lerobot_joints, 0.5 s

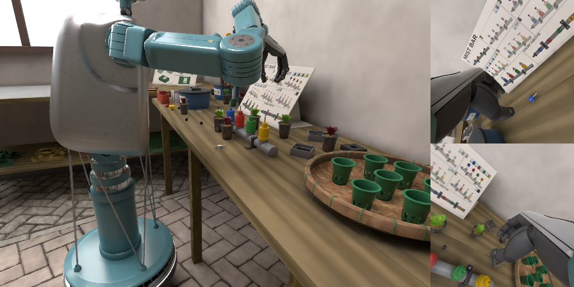R joints 91 48 -55 117 -123 104 -116, 547 -232 992, 0 0 -100, 99 -17 0, 30, tips 15 24 125, 23 69 126, 6 69 125. L joints 104 33 -88 107 52 -100 75, 573 175 915, -5 25 -97, -98 -18 0, 23, tips 15 -20 124, 15 -74 125, 6 -43 74. Torso joints 193. Base. Camera 48 -982 1078, 35 87 -34, 93 -37 1
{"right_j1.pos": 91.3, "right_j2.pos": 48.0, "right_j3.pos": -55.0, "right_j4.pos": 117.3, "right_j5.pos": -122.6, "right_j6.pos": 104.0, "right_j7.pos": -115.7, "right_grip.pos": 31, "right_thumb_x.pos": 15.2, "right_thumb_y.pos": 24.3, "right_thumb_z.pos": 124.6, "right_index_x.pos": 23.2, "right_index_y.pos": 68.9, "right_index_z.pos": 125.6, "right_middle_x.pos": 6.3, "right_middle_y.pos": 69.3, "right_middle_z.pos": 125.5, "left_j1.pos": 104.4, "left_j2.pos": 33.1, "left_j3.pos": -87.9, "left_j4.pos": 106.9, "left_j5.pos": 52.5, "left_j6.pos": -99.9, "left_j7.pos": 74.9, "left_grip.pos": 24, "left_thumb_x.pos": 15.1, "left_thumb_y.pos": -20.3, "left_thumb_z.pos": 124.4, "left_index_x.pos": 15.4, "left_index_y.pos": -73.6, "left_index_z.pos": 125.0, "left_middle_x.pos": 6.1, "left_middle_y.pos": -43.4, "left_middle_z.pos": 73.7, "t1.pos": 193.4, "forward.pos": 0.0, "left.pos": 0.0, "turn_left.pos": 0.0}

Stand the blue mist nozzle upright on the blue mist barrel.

{"right_j1.pos": 91.2, "right_j2.pos": 48.0, "right_j3.pos": -55.1, "right_j4.pos": 117.3, "right_j5.pos": -122.7, "right_j6.pos": 103.9, "right_j7.pos": -115.7, "right_grip.pos": 31, "right_thumb_x.pos": 15.3, "right_thumb_y.pos": 23.8, "right_thumb_z.pos": 124.5, "right_index_x.pos": 22.7, "right_index_y.pos": 68.9, "right_index_z.pos": 125.7, "right_middle_x.pos": 6.3, "right_middle_y.pos": 68.6, "right_middle_z.pos": 125.3, "left_j1.pos": 100.9, "left_j2.pos": 29.4, "left_j3.pos": -93.7, "left_j4.pos": 101.0, "left_j5.pos": 47.2, "left_j6.pos": -97.4, "left_j7.pos": 74.5, "left_grip.pos": 20, "left_thumb_x.pos": 15.4, "left_thumb_y.pos": -22.2, "left_thumb_z.pos": 125.0, "left_index_x.pos": 15.7, "left_index_y.pos": -70.8, "left_index_z.pos": 125.7, "left_middle_x.pos": 6.1, "left_middle_y.pos": -43.7, "left_middle_z.pos": 74.8, "t1.pos": 194.2, "forward.pos": 0.1, "left.pos": 0.2, "turn_left.pos": 0.0}
